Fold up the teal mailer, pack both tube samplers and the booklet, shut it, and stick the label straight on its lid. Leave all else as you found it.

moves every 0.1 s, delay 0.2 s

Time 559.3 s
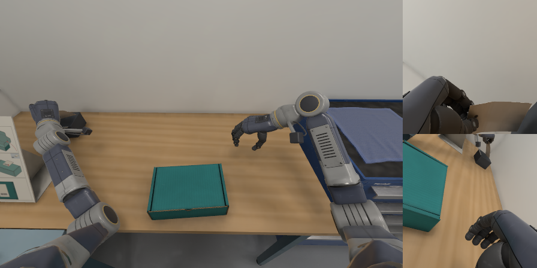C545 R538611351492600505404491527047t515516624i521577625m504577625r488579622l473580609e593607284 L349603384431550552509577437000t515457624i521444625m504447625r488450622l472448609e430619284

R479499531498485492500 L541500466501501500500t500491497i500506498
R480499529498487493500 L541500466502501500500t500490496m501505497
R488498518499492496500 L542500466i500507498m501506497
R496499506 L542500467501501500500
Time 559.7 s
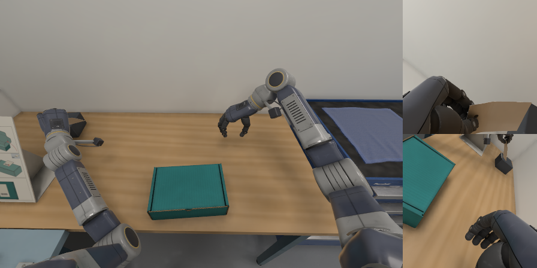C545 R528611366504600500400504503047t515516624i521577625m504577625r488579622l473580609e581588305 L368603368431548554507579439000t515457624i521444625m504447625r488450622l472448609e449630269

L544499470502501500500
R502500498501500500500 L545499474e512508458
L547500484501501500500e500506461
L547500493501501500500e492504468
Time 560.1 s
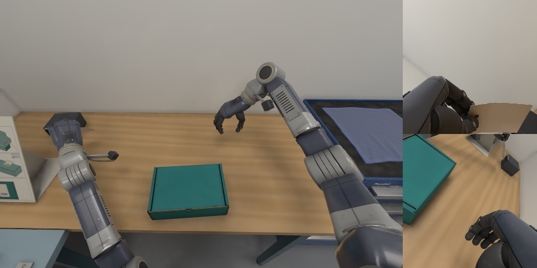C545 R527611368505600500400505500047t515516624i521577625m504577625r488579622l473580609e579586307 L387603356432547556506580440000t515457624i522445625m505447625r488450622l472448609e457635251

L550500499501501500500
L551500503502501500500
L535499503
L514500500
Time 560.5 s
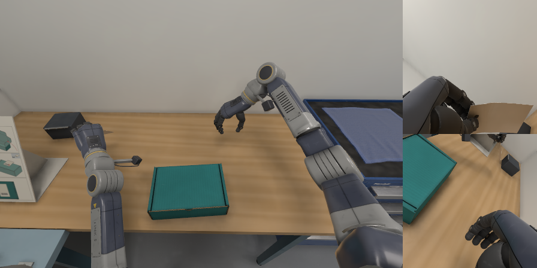C545 R527611368505600500400505500047t515516624i521577625m504577625r488579622l473580609e579586307 L408603355432546558505581442000t515457624i522445625m505447625r488450622l472448609e453636240

L502500499500500500500
L499500499
hold
hold
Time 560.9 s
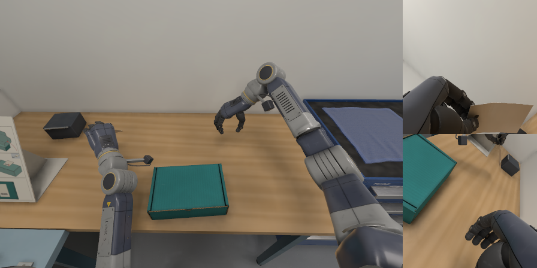C545 R527611368505600500400505500047t515516624i521577625m504577625r488579622l473580609e579586307 L411602355432545558505582443000t515457624i522445625m505447625r488450622l472448609e453636240

hold
R499499498
hold
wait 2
R500499499 B498500500
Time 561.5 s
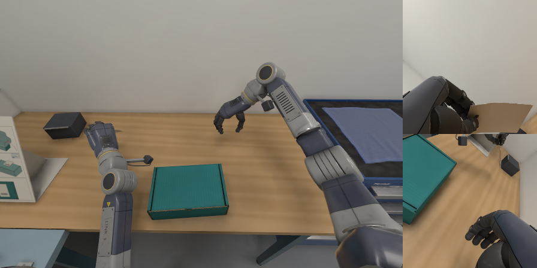C545 R527611368505600500400505500047t515516624i521577625m504577625r488579622l473580609e579586307 L411603355432545558505582442000t515457624i522445625m505447625r488450622l472448609e453636240

B488500500
B473501501
B459501501
B449501501
B443501501
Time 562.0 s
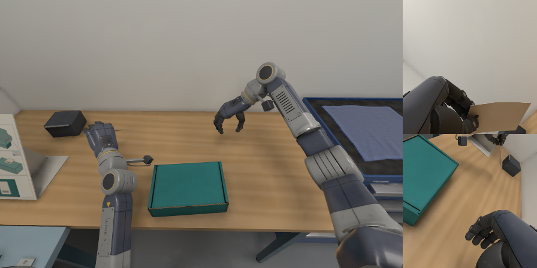C545 R527611367505600499400505500047t515516624i521577625m504577625r488579622l473580609e579586301 L411603354432546558505581442000t515457624i522445625m505447625r488450622l472448609e452636234

B443501502
Lt500491497i499507497 B449500501
B460500501
B474500501
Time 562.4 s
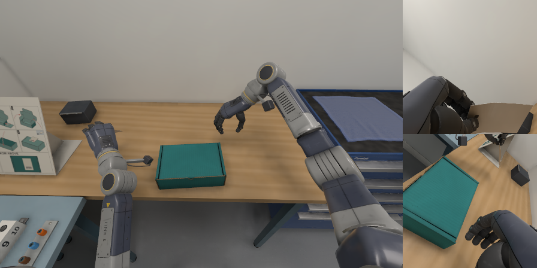C544 R527610368505600500400505500047t515516624i521577625m504577625r488579622l473580609e579586308 L411602355432545558505582443000t515457624i522445625m505447625r488450622l472448609e453636240

B489501500
hold
hold
hold
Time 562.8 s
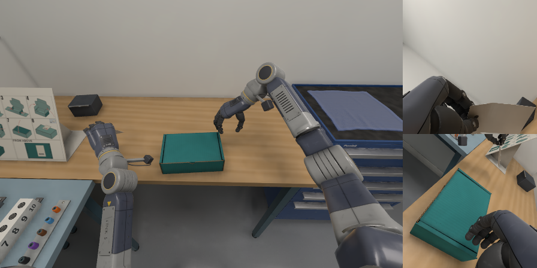C544 R527610369505600501400505500047t515516624i521577625m504577625r488579622l473580609e578586309 L411602356432545558505582443000t515457624i521446625m505447625r488450622l472448609e453636242

hold
hold
hold
hold
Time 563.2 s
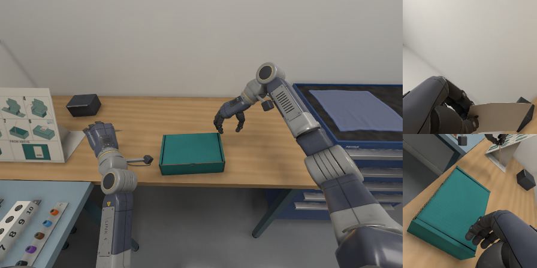C545 R527611368505600500400505500047t515516624i521577625m504577625r488579622l473580609e579586306 L411603355432545558505582442000t515457624i521446625m505447625r488450622l472448609e453636239

hold
hold
L517499513
L534499526501501500500
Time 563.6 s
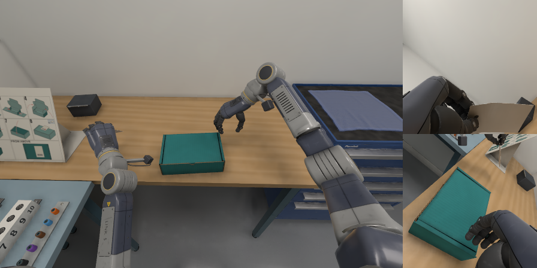C545 R527611368505600500400505500047t515516624i521577625m504577625r488579622l473580609e579586307 L411603355432545558505582442000t515457624i521446625m505447625r488450622l472448609e453636240

L542499528502501500500
L543500522502501501500
L546499511502501501500
L548499502502501500500
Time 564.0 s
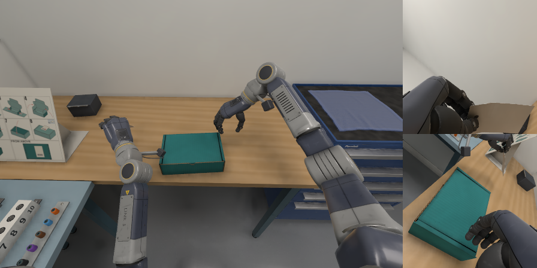C545 R527611368505600500400505500047t515516624i521577625m504577625r488579622l473580609e579586307 L423603364433545559505582443000t515457624i521446625m505447625r488450622l472448609e462634247

L549499495502501500500m500507497
L550500492e511497498
L551500492501501500500e514496498
L551500492501501500500e514496500
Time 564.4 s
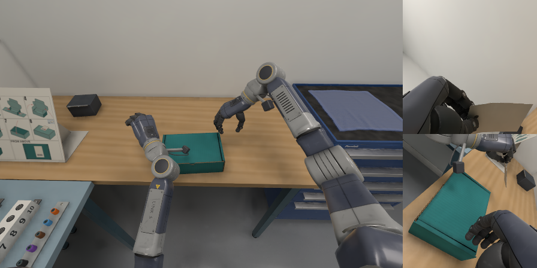C545 R527611368505600500400505500047t515516624i521577625m504577625r488579622l473580609e579586307 L447602366433542561503584446000t515458624i521446625m504448625r488450622l472448609e468633248

L550500492502501501500e514495502
L550500491e516494503
L550501491502501500500e518493503
L550503491502501500500
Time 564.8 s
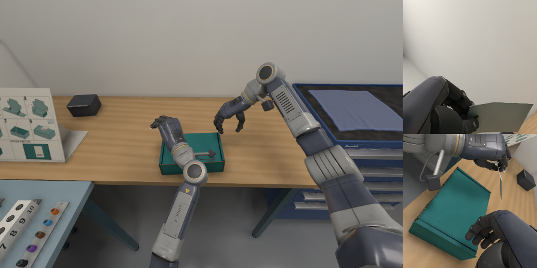C545 R527611368505600500400505500047t515516624i521577625m504577625r488579622l473580609e579586307 L469603363433540563502585448000t515458624i521446625m504448625r488450622l472448609e473631249

L549505491502500500500
L545506491503500500500
L528504494
L509501497
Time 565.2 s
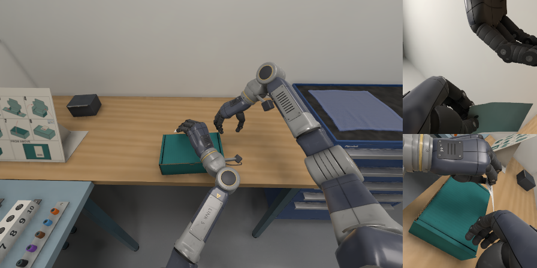C545 R527611368505600500400505500047t515516624i521577625m504577625r488579622l473580609e579586307 L489604360434538564501587450000t515458624i521446625m504448625r488450622l472448609e479628250

hold
hold
L498500499
hold
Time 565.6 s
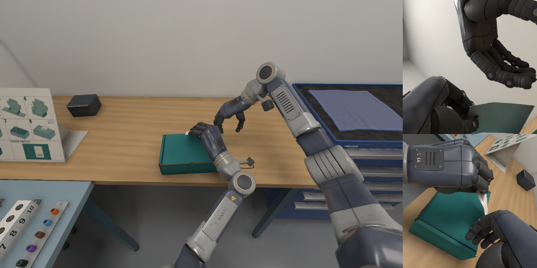C545 R527611368505600500400505500047t515516624i521577625m504577625r488579622l473580609e579586307 L496605359434537565501588452000t515458624i521446625m504448625r488450622l472448609e482626251

L498500499
Lm500507496
L498500499
hold
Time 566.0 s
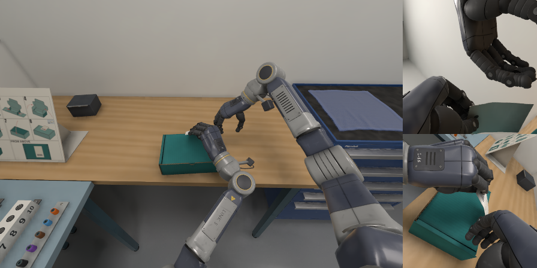C545 R527611368505600500400505500047t515516624i521577625m504577625r488579622l473580609e579586307 L496605359434537565501588452000t515458624i521446625m504448625r488450622l472448609e482626251

hold
L499510492499500500500
L499521484498501500500
L499525482496501499500e491506487
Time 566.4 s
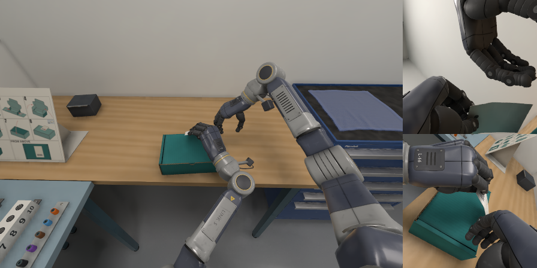C545 R527611368505600500400505500047t515516624i521577625m504577625r488579622l473580609e579586307 L496606358434537565501587451000t514458624i521446625m503448625r488450622l472448609e481627250

L499523484494500499500
L500520488494500500500
L500516492495500500500
L499511495
